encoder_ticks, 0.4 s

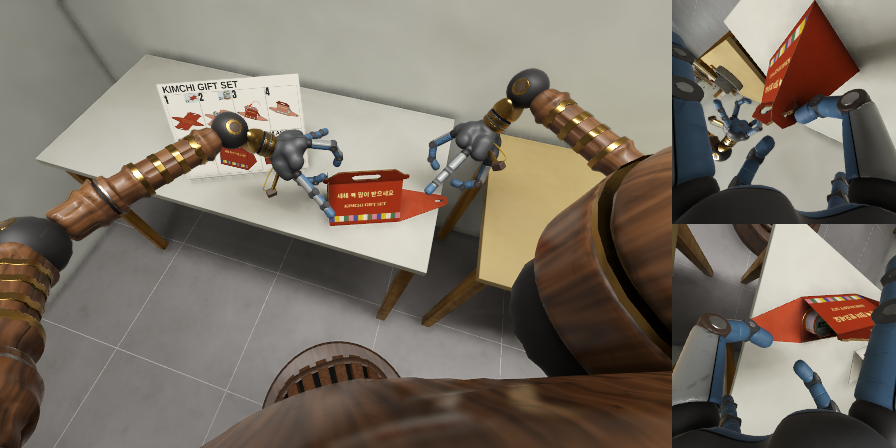R joints 91 67 -93 101 93 -88 -20, 526 -486 930, -3 45 -89, 86 46 21, 48, tips 0 -34 163, 146 0 158, 0 34 163, -143 0 160. L joints 29 63 -93 90 108 -50 -59, 617 -179 964, -20 -79 -57, 13 56 -82, 47, tips 0 33 163, 144 0 159, 0 -33 163, -145 0 159. Torso joints 394. Base. Camera 100 -24 1621, 47 -15 -87, -31 -95 0
3080,2805,987,3198,3106,1048,1816,48,0,-34,163,146,0,158,0,34,163,-143,0,160,2375,2768,985,3074,3280,1483,1374,47,0,33,163,144,0,159,0,-33,163,-145,0,159,394,0,0,2048

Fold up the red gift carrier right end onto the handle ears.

3080,2817,953,3195,3026,1054,1645,48,0,-33,163,146,0,158,0,33,163,-146,0,157,2375,2768,985,3074,3280,1482,1373,47,0,33,163,147,0,156,0,-34,163,-146,0,158,394,0,0,2048
